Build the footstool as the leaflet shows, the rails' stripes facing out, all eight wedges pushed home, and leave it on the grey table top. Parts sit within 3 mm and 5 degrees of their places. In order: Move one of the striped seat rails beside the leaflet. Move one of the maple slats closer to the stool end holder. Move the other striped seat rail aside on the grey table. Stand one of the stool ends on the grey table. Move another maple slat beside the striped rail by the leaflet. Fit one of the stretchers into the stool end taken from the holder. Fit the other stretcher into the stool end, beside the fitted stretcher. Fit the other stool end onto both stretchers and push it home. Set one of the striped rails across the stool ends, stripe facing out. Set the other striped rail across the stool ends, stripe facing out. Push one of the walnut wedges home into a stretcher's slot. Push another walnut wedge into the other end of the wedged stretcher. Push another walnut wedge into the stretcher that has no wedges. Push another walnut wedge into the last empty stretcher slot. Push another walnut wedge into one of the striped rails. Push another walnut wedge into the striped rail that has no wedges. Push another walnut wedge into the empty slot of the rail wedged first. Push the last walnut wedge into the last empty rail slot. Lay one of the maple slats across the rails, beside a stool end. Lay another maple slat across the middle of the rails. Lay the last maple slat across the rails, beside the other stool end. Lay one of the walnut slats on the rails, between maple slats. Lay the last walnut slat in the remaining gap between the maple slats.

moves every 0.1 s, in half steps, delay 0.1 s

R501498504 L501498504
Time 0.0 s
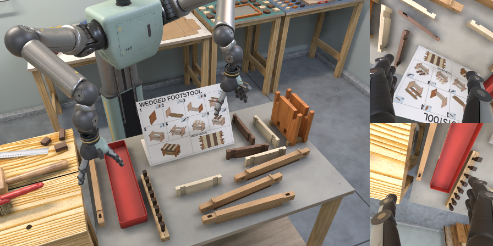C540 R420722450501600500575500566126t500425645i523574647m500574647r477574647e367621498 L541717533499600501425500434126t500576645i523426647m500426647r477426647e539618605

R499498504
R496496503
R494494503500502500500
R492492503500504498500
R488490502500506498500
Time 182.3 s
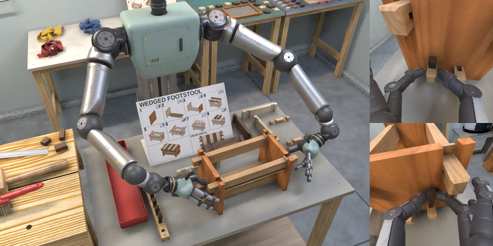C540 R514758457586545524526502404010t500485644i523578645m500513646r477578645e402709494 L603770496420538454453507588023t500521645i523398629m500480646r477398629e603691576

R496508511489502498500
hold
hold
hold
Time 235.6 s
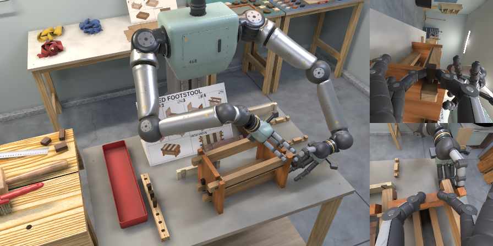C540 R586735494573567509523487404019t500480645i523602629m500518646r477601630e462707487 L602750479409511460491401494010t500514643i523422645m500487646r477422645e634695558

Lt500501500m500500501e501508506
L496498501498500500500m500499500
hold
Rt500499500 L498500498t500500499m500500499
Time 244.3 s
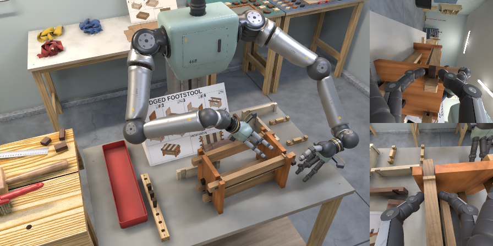C540 R568745511569568525537497407021t500480645i523602629m500518646r477601631e447714492 L609750481409511460490401494023t500521645i523398629m500481646r477398629e638696565

Rt500507497i500499501m500490496r500500499
Rt500515493i500496503m500477489r500498502
Rt500521490i500493506m500470484r500495504
Ri500494505m500472486r500494505
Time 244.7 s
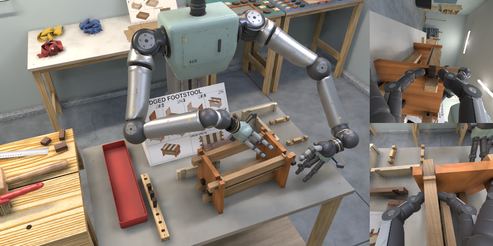C540 R568746511569568525537497407016t500482644i523599633m500516645r477597634e447714492 L609750481409511460490401494023t500521645i523398629m500481646r477398629e638696565

Rt500522490i500494505m500470484r500494505
Ri500494505r500494504
Ri500494504m500469484
Rr500498501
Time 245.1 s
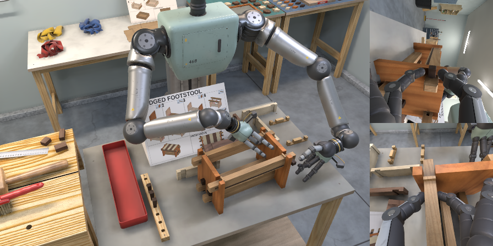C540 R568746511569568525537497407015t500482644i523592638m500516645r477589640e447714492 L609750481409511460490401494023t500521645i523398629m500481646r477398629e638696565

Ri500496502m500470484
Ri500495503
Rt500521491i500495503m500471485
R499496492i500495503
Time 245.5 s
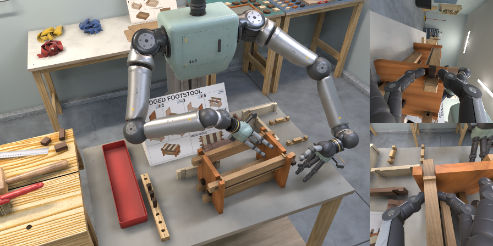C540 R568746511569568525537497407015t500482644i523586641m500515645r477584643e447714492 L609750481409511460490401494023t500521645i523398629m500481646r477398629e638696565

R502496488498500498500
R500496490
hold
R497496496t500521491i500499500m500472486
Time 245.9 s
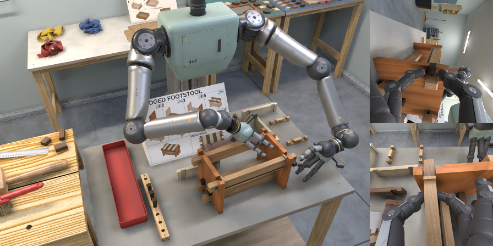C540 R569745509569568525537496407015t500482644i523582644m500515645r477584643e447713491 L609750481409511460490401494023t500521645i523398629m500481646r477398629e638696565

hold
Ri500499500m500473487r500504497
Rt500520491i500497501
Ri500496501m500474487 L496494499
L499478480
Rt500519492i500499501m500475488 L498464464
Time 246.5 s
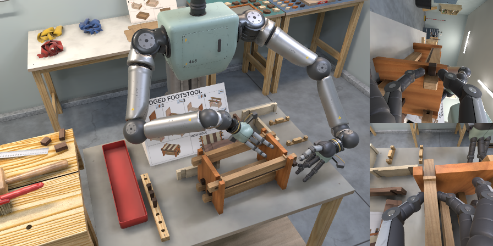C540 R569745509569568525537496407016t500481644i523578645m500515645r477584643e447713491 L609750480409511460490401494023t500521645i523398629m500481646r477398629e638696565

Rm500476488 L485472468
L471490484
Rm500476489 L471496498
L479496505
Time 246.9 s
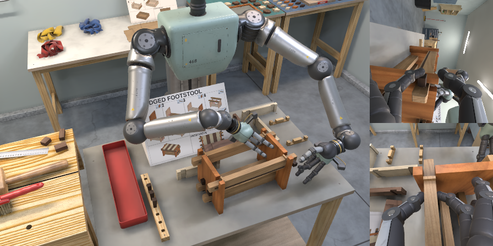C540 R569745509569567525537496407016t500481645i523578645m500515645r477583643e447713491 L606746474409511460490401494023t500521645i523398629m500481646r477398629e637693561

L485498508
R496498501 L487498510
L491498509
R496498503 L491498509
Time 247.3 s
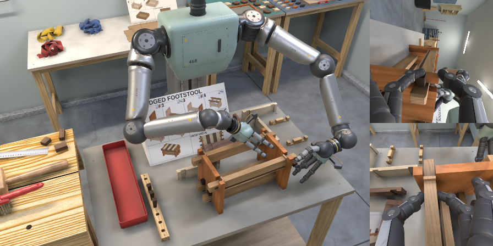C540 R569745509570567525537496407016t500481645i523578645m500515646r477583643e447713491 L604745476409511459490401495023t500521645i523398629m500481646r477398629e638690561

Rt500518492m500477489 L491496509m500500501
L491496509
R496496501
L493498507
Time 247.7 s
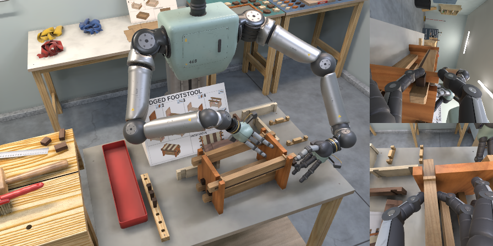C540 R569745510569568525537496407016t500481645i523578645m500515645r477583643e447714492 L603745476409511459490401495023t500521645i523398629m500480647r477398629e639688561

hold
hold
L497498494
L504498487
L519498495
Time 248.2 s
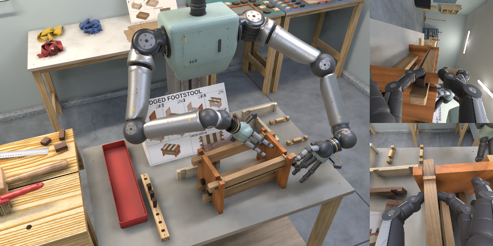C540 R568745510569568525537496407016t500481645i523578645m500515646r477583643e447714492 L604745475409511460490401495023t500521645i523398629m500481647r477398629e638690561

R498498498 L530500509
L524516527
L510530535
L500522524
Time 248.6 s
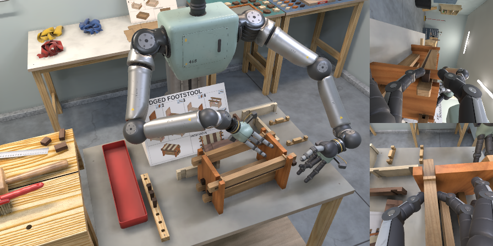C540 R569745510569567525537496407016t500481645i523578645m500515645r477583643e447714492 L609748478409511460490401494023t500521645i523398629m500481647r477398629e637694563

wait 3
L496498503
hold
L494498503
hold
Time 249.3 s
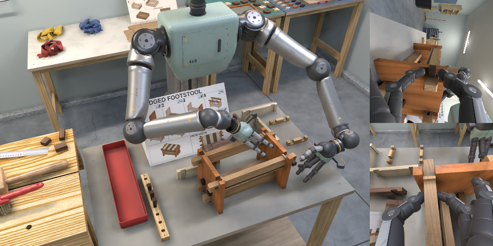C540 R568745510570567525537496407016t500481645i523578645m500515645r477583643e447714492 L609750480409511460490401494023t500521645i523398629m500481647r477398629e637697565

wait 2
R498496498t500509497m500488496r500503498
Rt500501500m500499500r500501500
Rt500499500m500501500
hold
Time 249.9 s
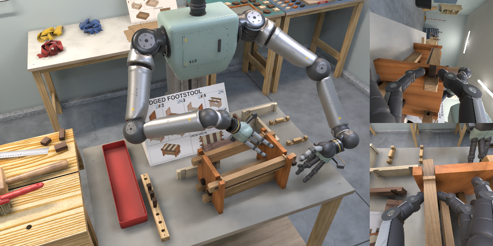C540 R568745510569568525537496407018t500480645i523578645m500516646r477583644e447713491 L609750480409511460490401494023t500521645i523398629m500481647r477398629e637696565

Rt500500499m500501499
R498496502t500500499i500502499m500502500
R496486503t500498499i500505498m500505500r500503498
R496472501t500497499i500504498
R496460501r500502499
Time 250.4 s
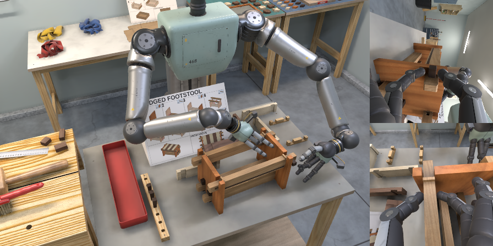C540 R568743509570567525537496407024t500477645i523581644m500519646r477585642e447712490 L609750480409511460490401494023t500521645i523398629m500481647r477398629e637696565

R496456503t500499500r500500501
R498470502i500510494m500501501r500508495
Ri500514492m500501501r500512491
Ri500513491m500501501r500513490
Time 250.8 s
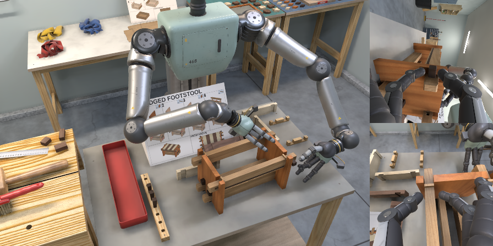C540 R568736509570567525537496407028t500475644i523584642m500521646r477587641e448710488 L609750480409511460490401494023t500521645i523398629m500481647r477398629e637696565

Ri500511492m500501500r500509493
R492496499i500509493m500498500r500507494 L496496503
R472488488t500504501m500496500r500504497
R449478474500502498500
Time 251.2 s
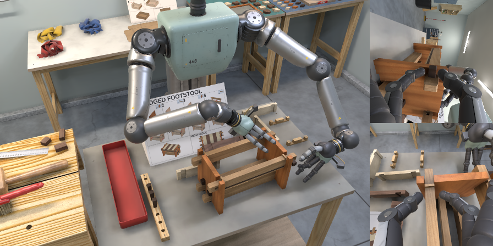C540 R568736509570567525537496407029t500476644i523600631m500522647r477601630e448710488 L609750480409511460490401494023t500521645i523398629m500481647r477398629e637696565

R425474459t500500501m500498500
R408474454502502498500t500505498i500499500m500491497r500499501
R399478447501504496500t500501500i500501499m500499500r500500499e393468513
R394484446501504496500t500501500i500502498m500502501
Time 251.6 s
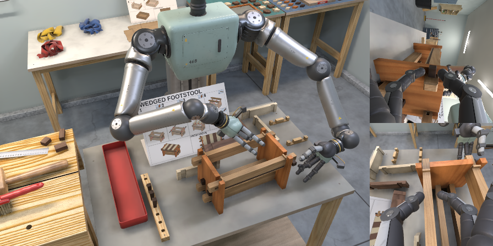C540 R554731501571567523535495407021t500478645i523601630m500517646r477602629e433706489 L609750480409511460490401494023t500521645i523398629m500481647r477398629e637696565

R392490444501504496500i500503497m500504501r500501499
R396494444501504496500i500503497
R394502442501504496500i500503497m500501500r500503498
R396508445501504494500r500503497
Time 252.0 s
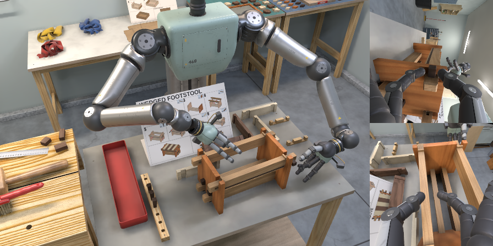C540 R530729489574564521532495405021t500479645i523600632m500518646r477600631e409698496 L609750480409511460490401494023t500521645i523398629m500481647r477398629e637696565

R396514445501504494500r500502498
R394518444501504494500r500501499
R396524445501506496500
R396530445501506496500
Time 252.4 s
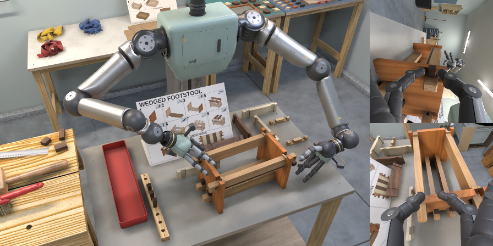C540 R507731477577561519529494404022t500479645i523600632m500519646r477603629e391688507 L609750480409511460490401494023t500521645i523398629m500481647r477398629e637696565

R401536449501504494500
R403540449501504494500
R403546449501504496500
R405552452499504496500
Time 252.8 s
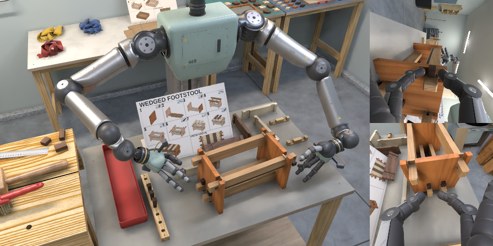C540 R483740463581557517525493403022t500479645i523600632m500519646r477603629e384681514 L609750480409511460490401494023t500521645i523398629m500481647r477398629e637696565

R408558454500504498500e509506491
R414560457500504498500e517512481
R425562461500504498500
R440560469
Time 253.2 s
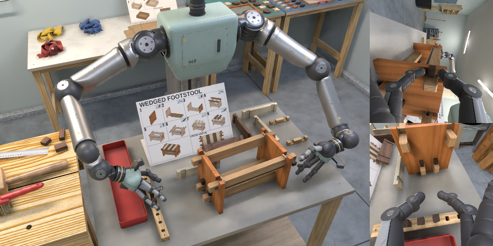C540 R465751454582555515522493403022t500479645i523600632m500519646r477603629e385682513 L609750480409511460490401494023t500521645i523398629m500481647r477398629e637696565

R458556478500502500500
R474548488
R489528498500500500500
hold
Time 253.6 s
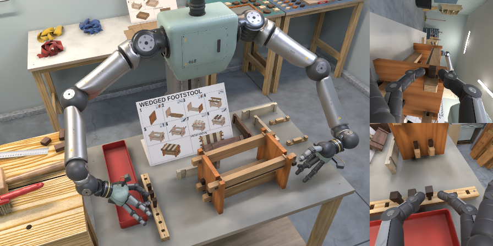C540 R454765449583554513521493402022t500479645i523600632m500519646r477603629e392688507 L609750480409511460490401494023t500521645i523398629m500481647r477398629e637696565

hold
hold
R500498502
hold
